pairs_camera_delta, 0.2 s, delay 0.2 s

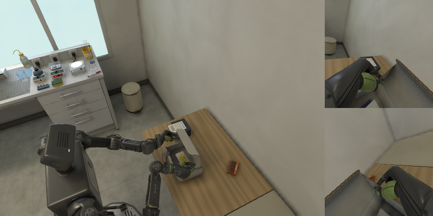R 173 323 1193, 67 -17 72, 69 49 -53, 0, tips 17 42 124, 16 54 125, 6 45 63, -10 43 56, -22 42 51. L 94 191 1321, 92 24 30, 5 71 -70, 0, tips 18 -41 124, 16 -54 125, 7 -45 63, -10 -43 56, -22 -42 51. Base. Camera 2106, -5 -70 -71

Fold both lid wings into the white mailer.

R: position x=-9 y=-4 z=+11 rotation rx=-0.2 ry=-0.5 rz=-0.8 thumb thumb_x=+4 thumb_y=+28 thumb_z=-15 index index_x=+6 index_y=-32 index_z=-18 middle middle_x=+0 middle_y=+0 middle_z=+0 ring ring_x=+0 ring_y=+0 ring_z=+0 little little_x=+1 little_y=-1 little_z=+1 | L: position x=+1 y=+11 z=-8 rotation rx=-0.1 ry=+0.9 rz=+0.8 thumb thumb_x=+5 thumb_y=-30 thumb_z=-15 index index_x=+7 index_y=+32 index_z=-18 middle middle_x=+0 middle_y=+0 middle_z=+0 ring ring_x=-1 ring_y=+0 ring_z=+0 little little_x=+0 little_y=+0 little_z=+0 | base forward=+0 left=+0 turn_left=+0.0
